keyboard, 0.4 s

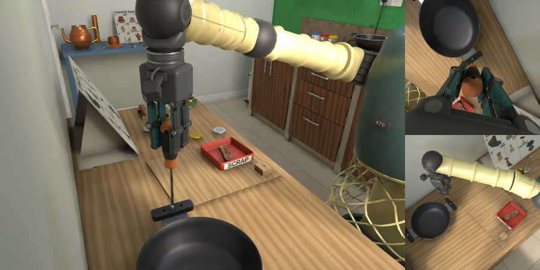R -63 277 515, 0 100 2, -88 -1 48, 31. Base. Camera 531, 0 46 89, 100 0 0

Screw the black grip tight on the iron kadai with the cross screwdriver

> w1 q41 l1 x10
